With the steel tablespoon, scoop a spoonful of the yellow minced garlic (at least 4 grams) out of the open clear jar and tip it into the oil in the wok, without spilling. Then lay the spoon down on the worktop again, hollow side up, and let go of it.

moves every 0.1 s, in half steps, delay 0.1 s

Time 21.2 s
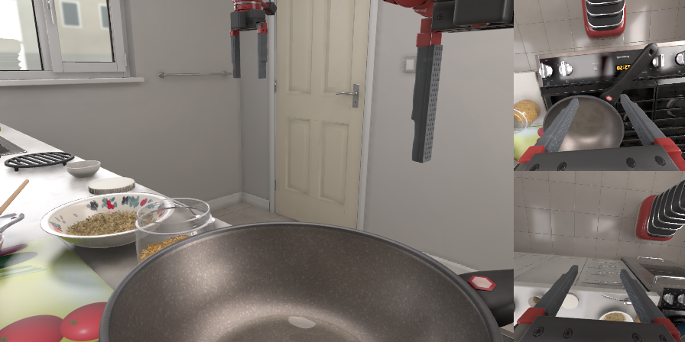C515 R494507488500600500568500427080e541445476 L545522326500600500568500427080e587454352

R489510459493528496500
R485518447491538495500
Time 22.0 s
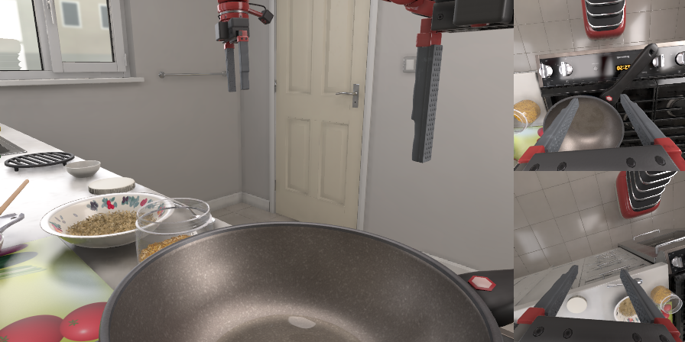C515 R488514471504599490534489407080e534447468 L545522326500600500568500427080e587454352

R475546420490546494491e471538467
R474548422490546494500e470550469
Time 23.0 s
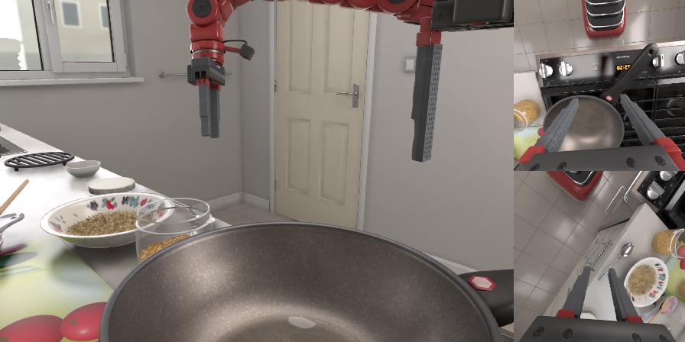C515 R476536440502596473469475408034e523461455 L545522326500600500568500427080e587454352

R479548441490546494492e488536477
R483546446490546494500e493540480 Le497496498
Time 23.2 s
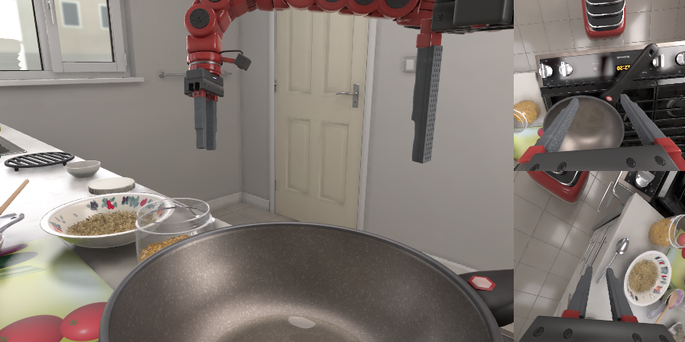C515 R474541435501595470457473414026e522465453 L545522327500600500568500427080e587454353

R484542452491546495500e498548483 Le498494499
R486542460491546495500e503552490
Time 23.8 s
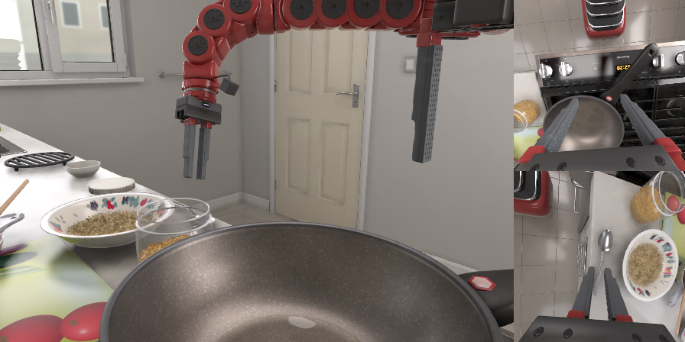C515 R469552424494593464426471439018e522474449 L545522326500600500568500427080e587455353

R501506494499506502497
hold
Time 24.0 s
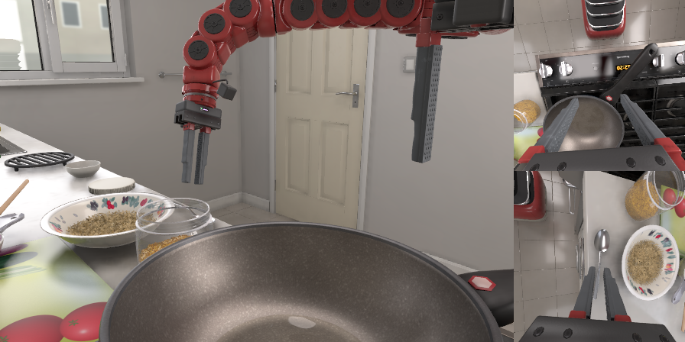C515 R469553422492593463423471443015e522474449 L545522326500600500568500427080e587455353

hold
hold
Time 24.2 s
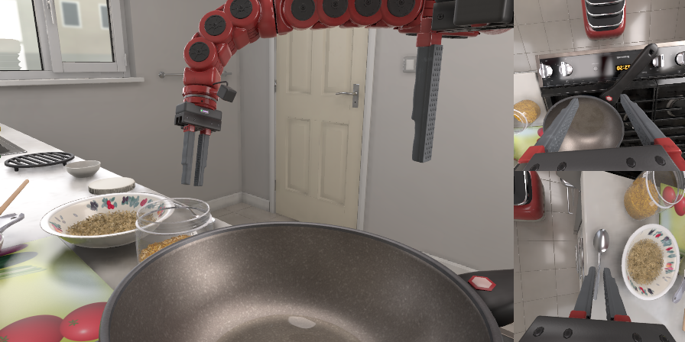C515 R469554422491592463423470444015e522474449 L545522327500600500568500427080e587455353

R504496500
hold
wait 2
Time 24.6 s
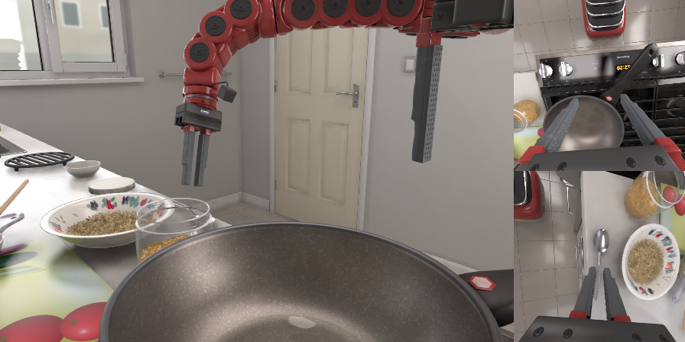C515 R469554422491592463423470444015e522474449 L545522326500600500568500427080e587455353

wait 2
R505494499
R507492500
hold
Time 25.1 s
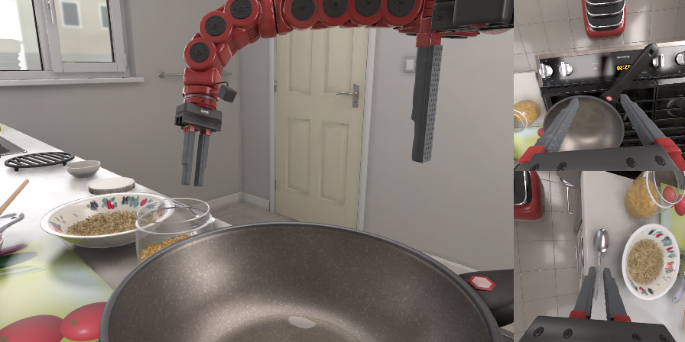C515 R469554422491592463423470444015e522474449 L545522327500600500568500427080e587455353

hold
hold
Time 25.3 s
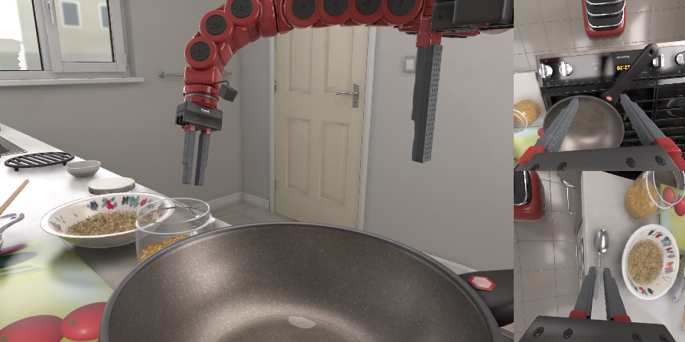C515 R469554422491592463423470444015e523473449 L545522327500600500568500427080e587455353

hold
R503504495
R502514492
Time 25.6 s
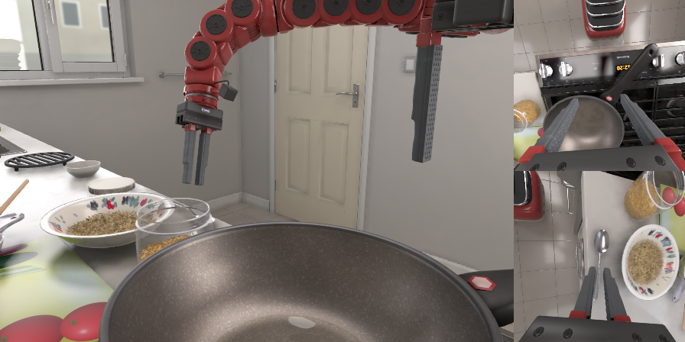C515 R469553422491592463423470444015e523473449 L545522327500600500568500427080e587455353

R501528487498500499500
R499536486
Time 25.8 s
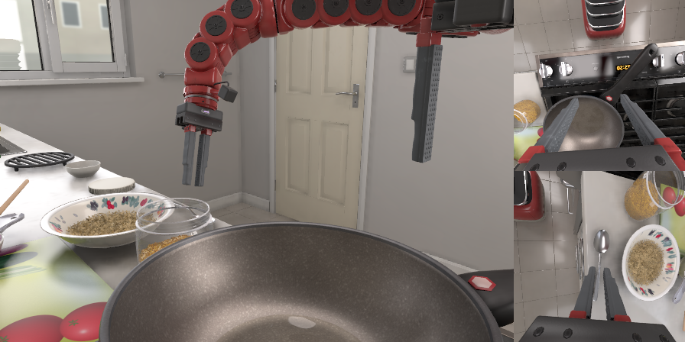C515 R469554422491592463423470444015e522474449 L545522327500600500568500427080e587455353

R497538485
R502538485
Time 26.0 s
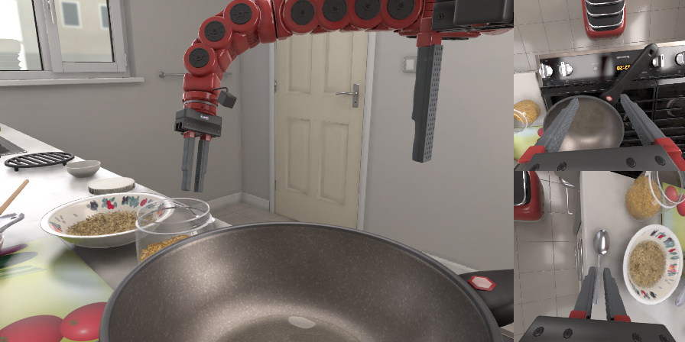C515 R468557421492592462423470444015e522477448 L545522326500600500568500427080e587455352

R503530488
R503522490
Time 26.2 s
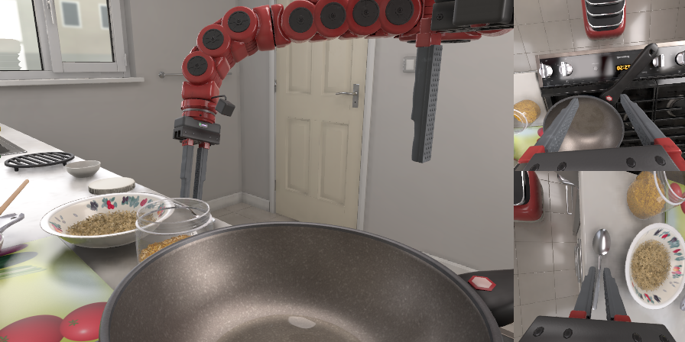C515 R468560420492592462423470444015e521481447 L545522326500600500568500427080e587455353

R502514492
R503510495
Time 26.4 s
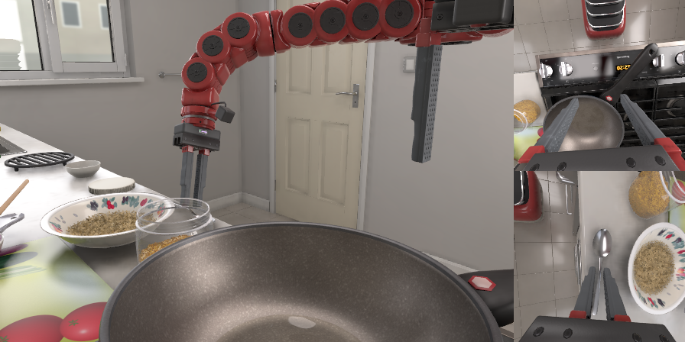C515 R468563418492592462422470444015e521483446 L545522327500600500568500427080e587455353

R502504497
hold
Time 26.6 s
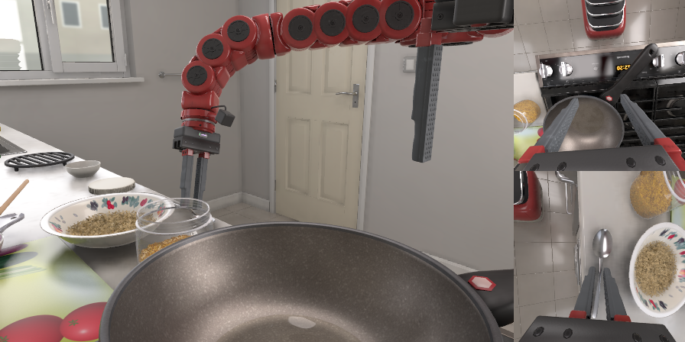C515 R468565418492592462423470444015e521484445 L545522327500600500568500427080e587455353

hold
hold
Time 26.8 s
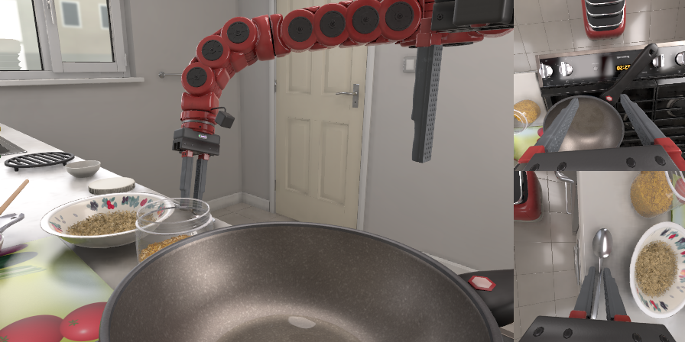C515 R468565418492592462423470444015e521484445 L545522326500600500568500427080e587455353

R504496500500500500485
hold
hold
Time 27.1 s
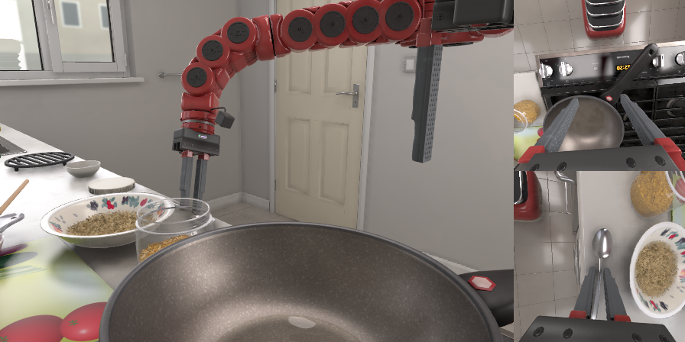C515 R468565418492592462422470444011e521484445 L545522326500600500568500427080e587455353

hold
R504496498
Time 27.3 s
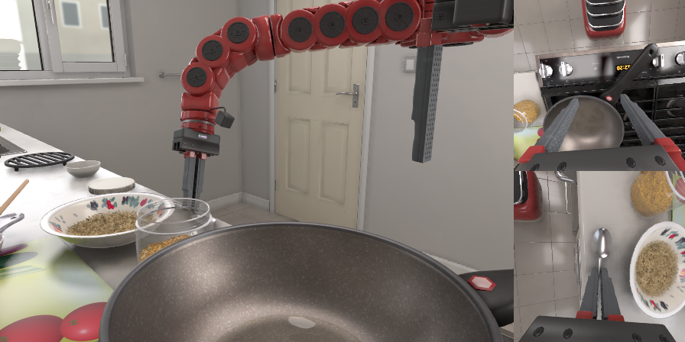C515 R468565418492592462422470444005e521484445 L545522327500600500568500427080e587455353

hold
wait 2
R504486498
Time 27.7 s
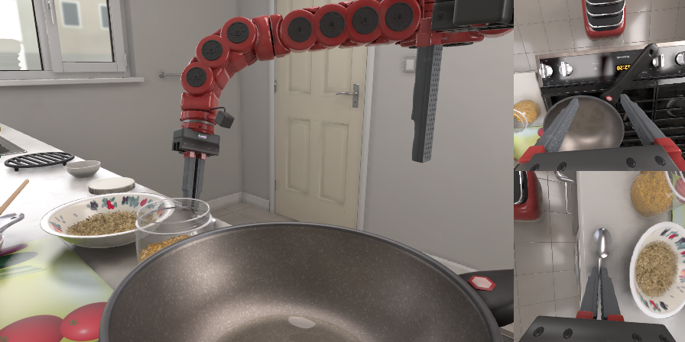C515 R468565418492592462422470444005e521484445 L545522327500600500568500427080e587455353

R502472497
R500446488505496503500
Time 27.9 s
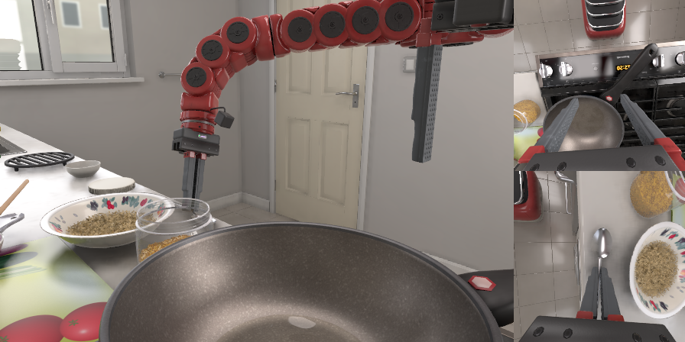C515 R468565418492592462422470444005e521484445 L545522327500600500568500427080e587455353

R496422479509492505500
R493402464517486510500e502424462
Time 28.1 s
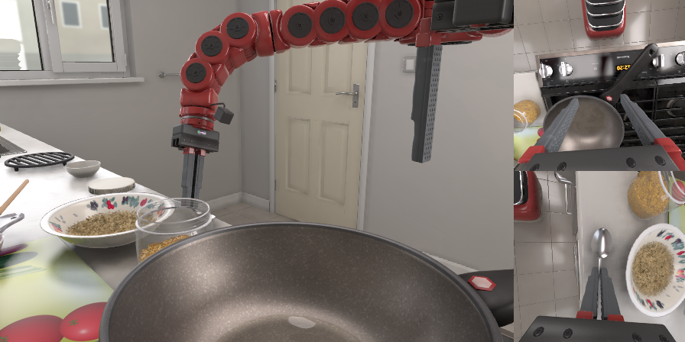C515 R468562417492592463423470444005e521481445 L545522327500600500568500427080e587455353

R490396446522482513500e508442447
R483394430528478519500e512460431
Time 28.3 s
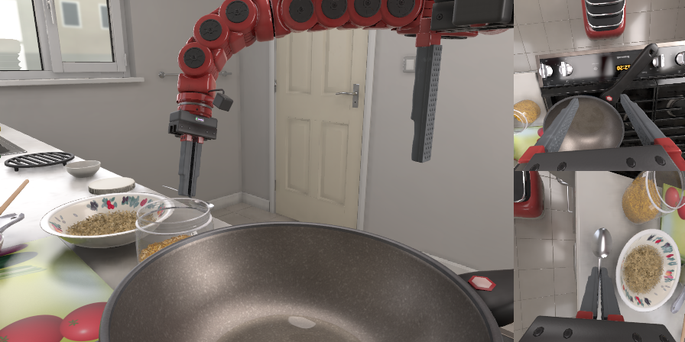C515 R467555415491594466425471440005e521474442 L545522327500600500568500427080e587454353

R486404420530476520500
R483410414531476523500
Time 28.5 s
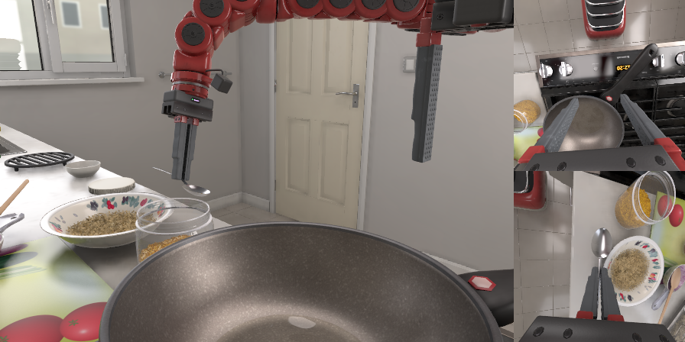C515 R465546410488596473430473434005e522469437 L545522327500600500568500427080e587455352

R486422413532476525500e512490403 Le495498497
R486432413531476527500
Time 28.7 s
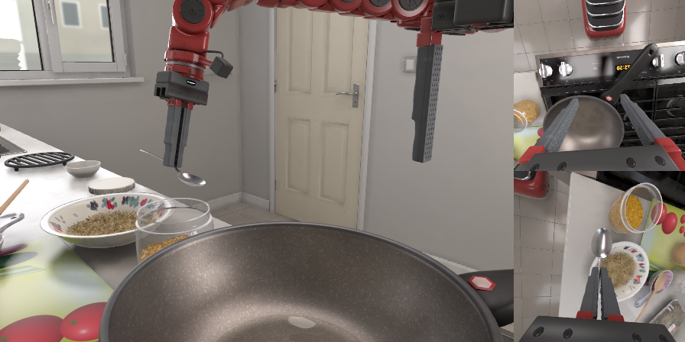C515 R464539403484597480437475427005e523465430 L545522326500600500568500427080e587454352

R489438412530476529500
R488446414529476530500
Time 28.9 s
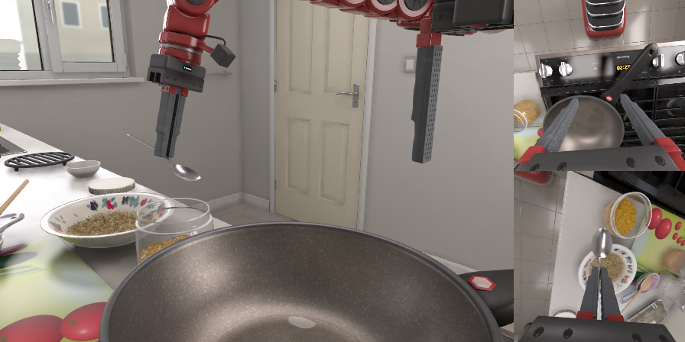C515 R462533396478597488444478420005e524465422 L545522327500600500568500427080e587454353

R492456414529476533500
R494468415526478536500
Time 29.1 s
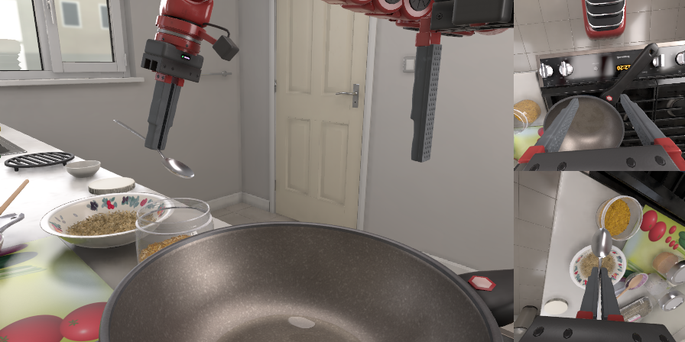C515 R461530390473596493449479416005e526462415 L545522327500600500568500427080e587454353

R500482421524480535500
R498490436517482531500
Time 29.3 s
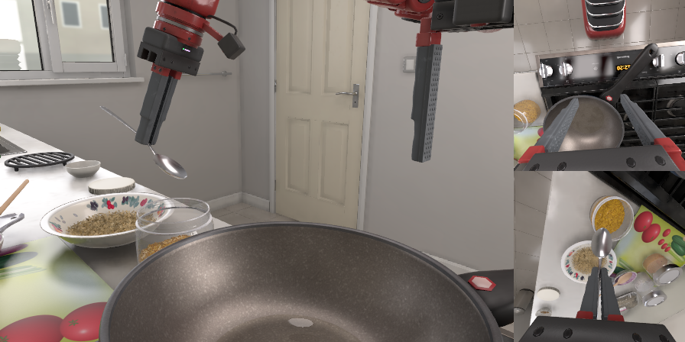C515 R460526381462593500459483411005e529460408 L545522327500600500568500427080e587454353

R503502460513490521500
R504506486
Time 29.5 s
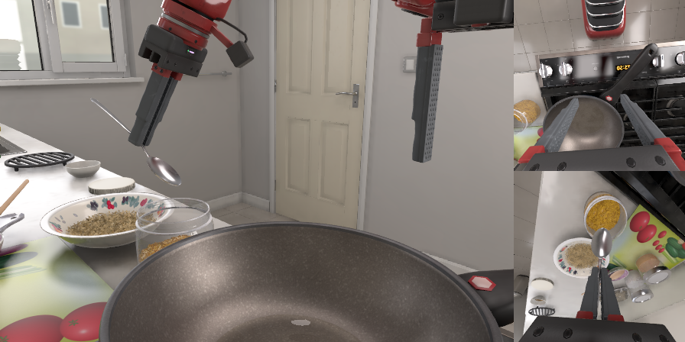C515 R460525375454589503465485407005e533459402 L545522326500600500568500427080e587454353

Le498498496
Re518640462
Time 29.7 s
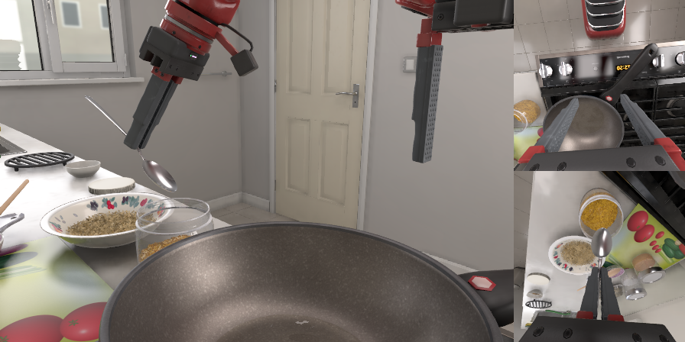C515 R459526373450586505467486406005e534461400 L545522327500600500568500427080e587456353

Re517618459
Re516590461 L504498500
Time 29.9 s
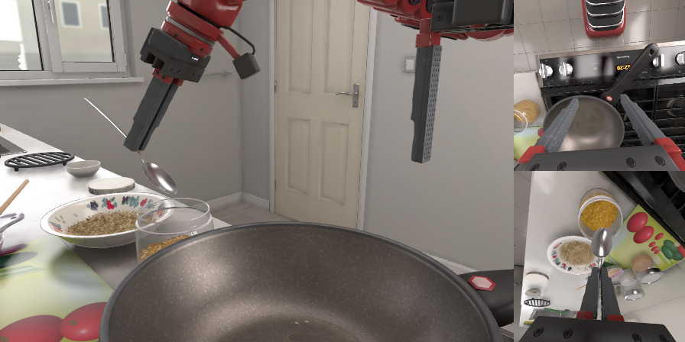C515 R460526372449586504470487406005e534467400 L544522327500600500568500427080e587455353

Re513556461
Re510542462
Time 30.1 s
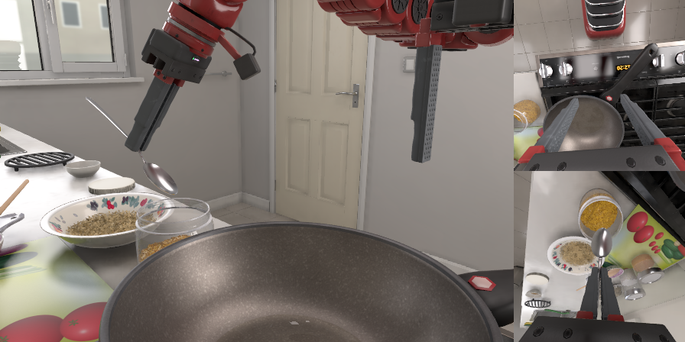C515 R460526373449586504468486406005e535473400 L545522327500600500568500427080e587454353

Re510538462
Re511538465
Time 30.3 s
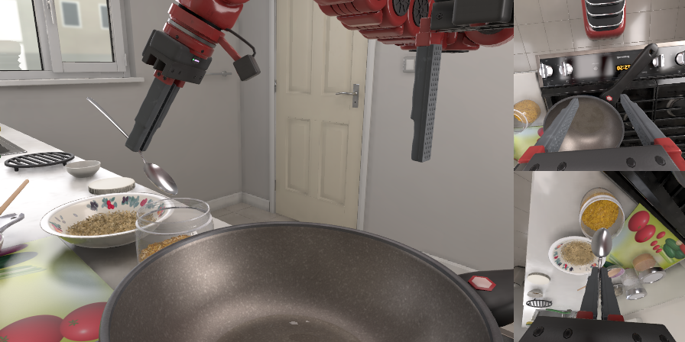C515 R460526373449586505467486406005e535473399 L545522327500600500568500427080e587454353

Re503534479
hold
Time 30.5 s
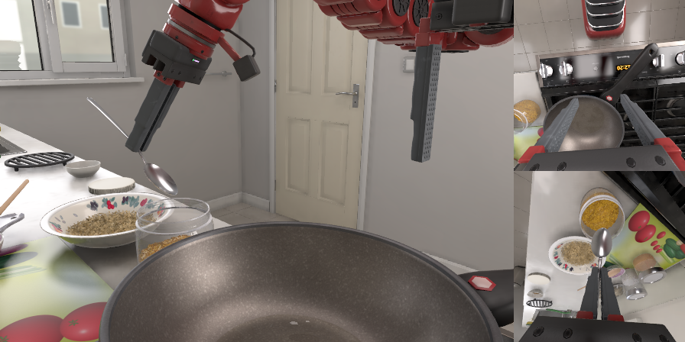C515 R460526373449586505467486406005e535473399 L545522327500600500568500427080e587454353

R504498500
Re503524479
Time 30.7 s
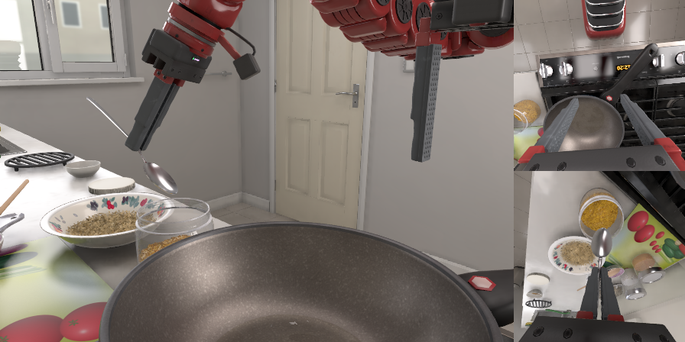C515 R460527373449586504468486406005e535477398 L545522327500600500568500427080e587454353

Re502528473 L504498500
Re503534467
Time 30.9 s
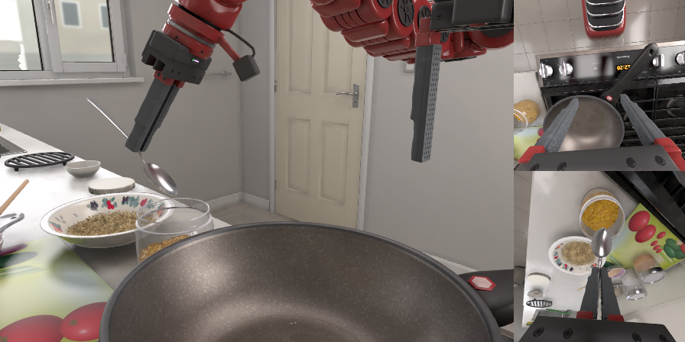C515 R460526373449586505468486406005e536478397 L545522327500600500568500427080e587454353

Re504534465
Re504530465
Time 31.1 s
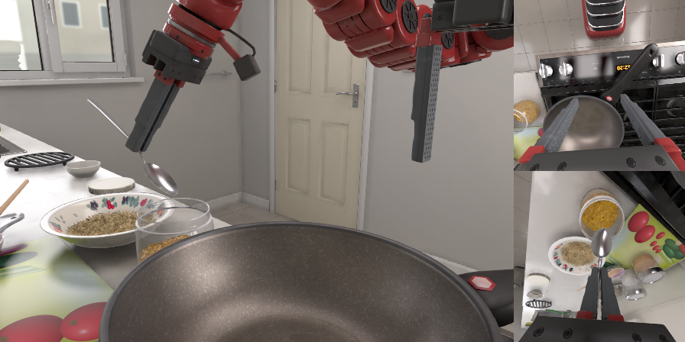C515 R460526373449586504468486406005e536481394 L545522327500600500568500427080e587454353

R504504498504500505500e511534465
R504508500506500510500e524540463
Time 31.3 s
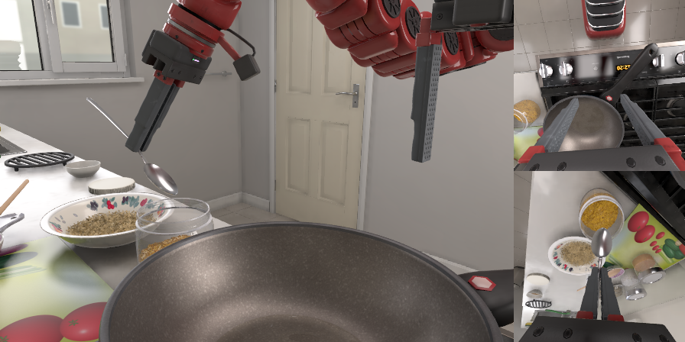C515 R460526373449586504468486406005e537483391 L545522327500600500568500427080e587454353

R507522495511500520500e549560448
R512538491514498531500e581586429
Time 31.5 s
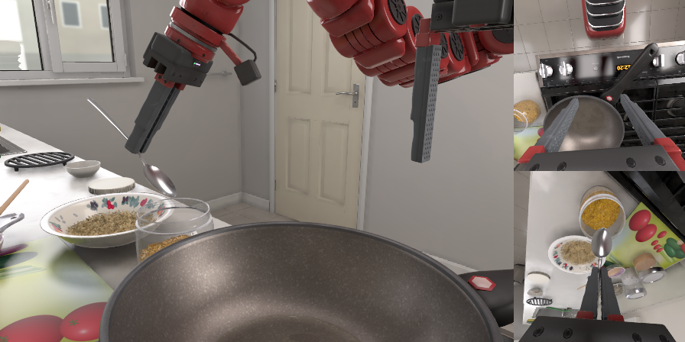C515 R460527373447584506468486406005e538486389 L545522327500600500568500427080e587455353

R518550489517500538500e600606412
R524558491520500537500e603616410
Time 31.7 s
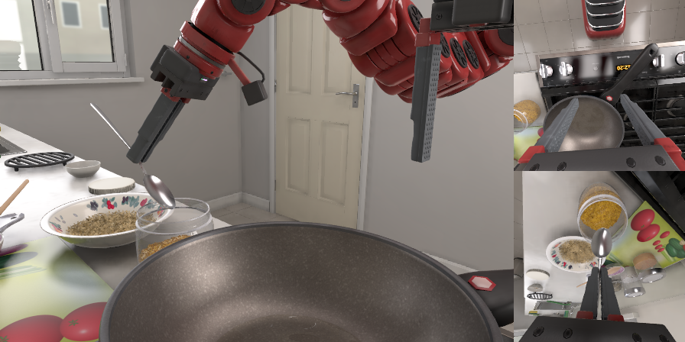C515 R460530373442581507469487406005e544492384 L545522327500600500568500427080e587454353

R526558495519502532500e589610422
R526552495515500525500e572596445
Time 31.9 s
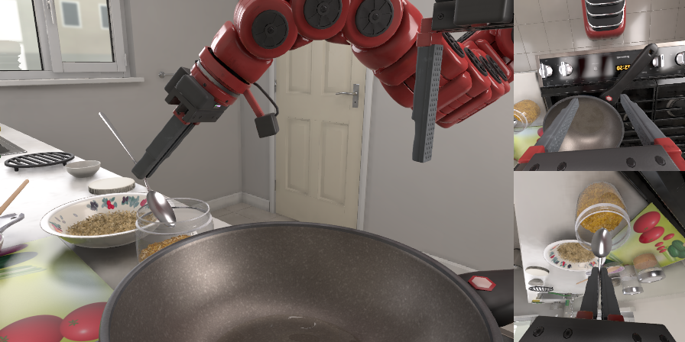C515 R462536371432572512471488405005e552501376 L545522326500600500568500427080e587455353

R522540494511500518500
R520534493507500511500 L503498502
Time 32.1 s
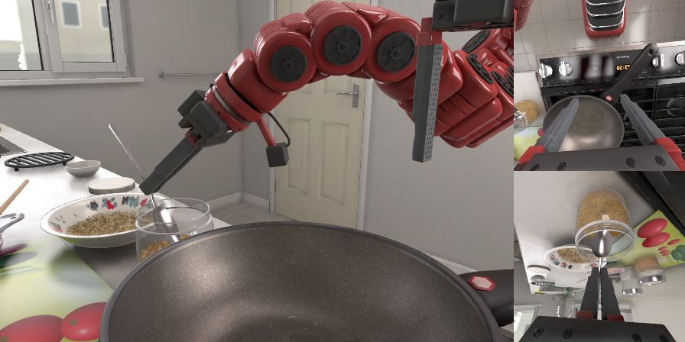C515 R464541371428567515472491404005e559509371 L545522326500600500568500427080e587454353

R517530491502500504500
R518528489499500497500
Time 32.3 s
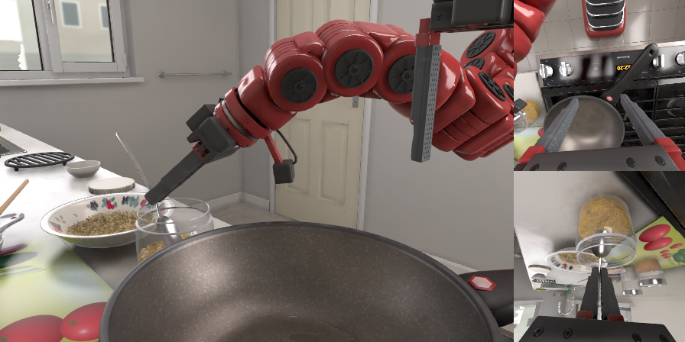C515 R465544371426565516472492404005e562514369 L545522327500600500568500427080e587454353

R515526495492502486500
R509522496486502476500 L503498499
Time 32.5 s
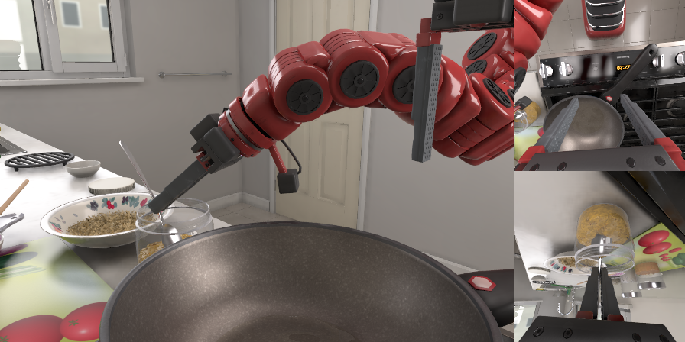C515 R466546370426566516472491404005e564516369 L545522327500600500568500427080e587454353

R508516498482500467500
R512510495479498460500
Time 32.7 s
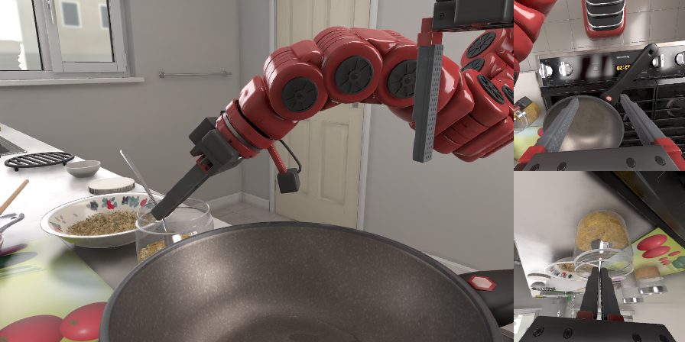C515 R467548370431571514470490405005e562515370 L545522326500600500568500427080e587454353

R512500495479498457500
R504484498478500459500
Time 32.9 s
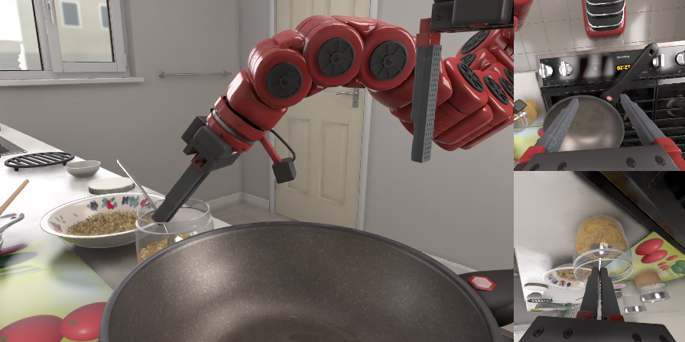C515 R467550369439579509470488405005e557511372 L545522327500600500568500427080e587454353

R498476503481500466500e410430575
R496468507487500474500
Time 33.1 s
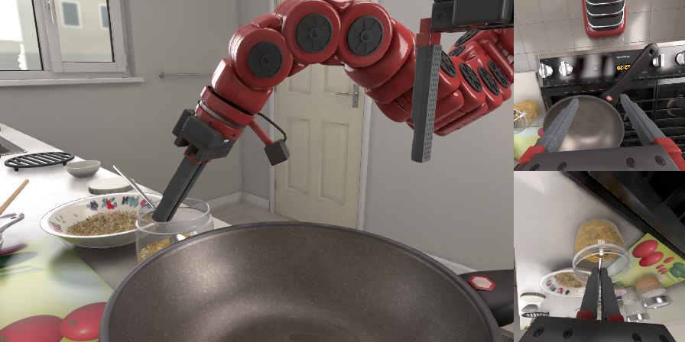C515 R467549368449586504468486406005e551506377 L545522326500600500568500427080e587454353

R497468510490502478500
R496470507492504477500
